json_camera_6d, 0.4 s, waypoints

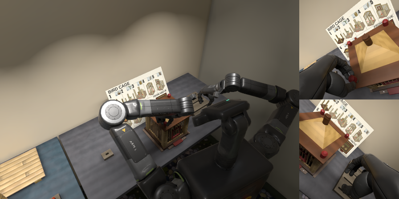R 312 19 1106, 2 73 68, -70 -48 53, 28, tips 15 25 125, 23 68 126, 6 68 125, -10 40 66, -22 39 59. L 81 119 1007, 2 73 68, 76 43 -48, 12, tips 16 -33 124, 24 -62 125, 6 -59 125, -10 -43 56, -22 -42 51. Base. Camera 1013, -2 -73 -68
{"right": {"position": [0.312, 0.019, 1.106], "rotation": [-0.714, 0.491, -0.499, -0.700, -0.477, 0.532], "gripper": 0.028, "thumb": [0.015, 0.025, 0.125], "index": [0.023, 0.068, 0.126], "middle": [0.006, 0.068, 0.125], "ring": [-0.010, 0.040, 0.066], "little": [-0.022, 0.039, 0.059]}, "left": {"position": [0.081, 0.119, 1.007], "rotation": [0.651, -0.524, 0.549, 0.759, 0.435, -0.485], "gripper": 0.012, "thumb": [0.016, -0.033, 0.124], "index": [0.024, -0.062, 0.125], "middle": [0.006, -0.059, 0.125], "ring": [-0.010, -0.043, 0.056], "little": [-0.022, -0.042, 0.051]}, "base": [0.000, 0.000, 0.000]}

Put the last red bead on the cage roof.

{"right": {"position": [0.312, 0.019, 1.106], "rotation": [-0.714, 0.492, -0.498, -0.700, -0.477, 0.532], "gripper": 0.028, "thumb": [0.015, 0.025, 0.125], "index": [0.024, 0.068, 0.126], "middle": [0.006, 0.068, 0.125], "ring": [-0.009, 0.040, 0.065], "little": [-0.021, 0.039, 0.059]}, "left": {"position": [0.081, 0.123, 1.010], "rotation": [0.651, -0.524, 0.549, 0.759, 0.436, -0.484], "gripper": 0.000, "thumb": [0.016, -0.043, 0.121], "index": [0.023, -0.057, 0.124], "middle": [0.006, -0.054, 0.123], "ring": [-0.010, -0.042, 0.056], "little": [-0.022, -0.041, 0.052]}, "base": [0.000, 0.000, 0.000]}
